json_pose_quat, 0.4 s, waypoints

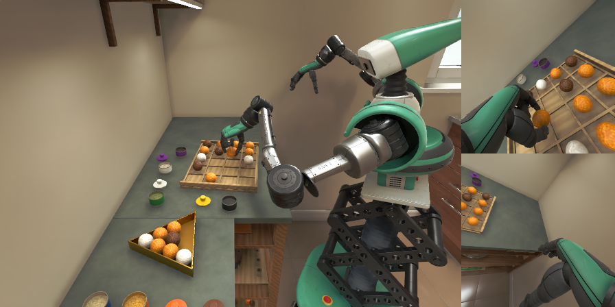R 421 -210 250, 0 0 -100, 100 0 0, 96, tips 15 -12 123, 21 106 124, 4 106 125, -13 107 122, -28 104 102. L 549 223 84, 4 1 -100, -91 -42 -4, 19, tips 15 -23 124, 15 -71 125, 7 -44 68, -10 -41 61, -21 -40 55. Camera 70 963 544, 48 -74 -47, -84 -54 -1
{"right": {"position": [0.421, -0.210, 0.250], "rotation": [0.001, -0.707, -0.707, 0.000], "gripper": 0.096, "thumb": [0.015, -0.012, 0.123], "index": [0.021, 0.106, 0.124], "middle": [0.004, 0.106, 0.125], "ring": [-0.013, 0.107, 0.122], "little": [-0.028, 0.104, 0.102]}, "left": {"position": [0.549, 0.223, 0.084], "rotation": [0.016, -0.842, 0.538, -0.011], "gripper": 0.019, "thumb": [0.015, -0.023, 0.124], "index": [0.015, -0.071, 0.125], "middle": [0.007, -0.044, 0.068], "ring": [-0.010, -0.041, 0.061], "little": [-0.021, -0.040, 0.055]}}

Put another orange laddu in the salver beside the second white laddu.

{"right": {"position": [0.421, -0.209, 0.250], "rotation": [0.000, -0.707, -0.707, 0.000]}, "left": {"position": [0.502, 0.380, 0.100], "rotation": [0.015, -0.863, 0.506, -0.010], "gripper": 0.004, "thumb": [0.015, -0.028, 0.123], "index": [0.015, -0.067, 0.124]}}
